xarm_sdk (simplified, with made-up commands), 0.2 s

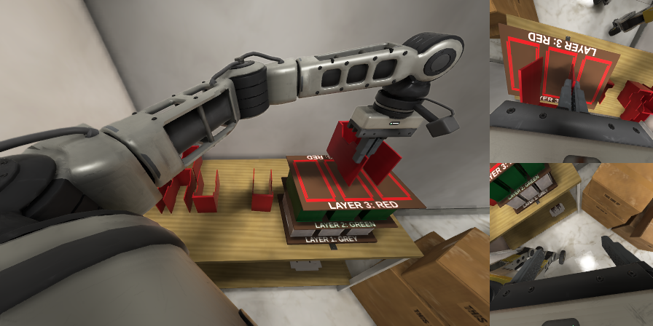R 267 -362 405, 37 14 -92, 36 -93 0, 110. L 519 13 373, 0 -1 -100, -63 77 0, 3. Base. Head 38 43. Camera 105 51 637, 58 45 -68, 62 -79 0
right.set_servo_cartesian([266.8, -361.8, 404.7, -179.9, -23.0, 20.9])
right.set_gripper_position(850)
left.set_servo_cartesian([519.2, 13.2, 373.3, -179.7, -0.2, -140.7])
left.set_gripper_position(26)
base.move(0.0, 0.0, 0.0)
head.move(38.1, 43.0)

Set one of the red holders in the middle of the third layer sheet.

right.set_servo_cartesian([266.6, -361.7, 404.9, -179.9, -23.0, 20.9])
left.set_servo_cartesian([519.0, 12.6, 372.3, -179.9, 0.1, -140.7])
left.set_gripper_position(0)
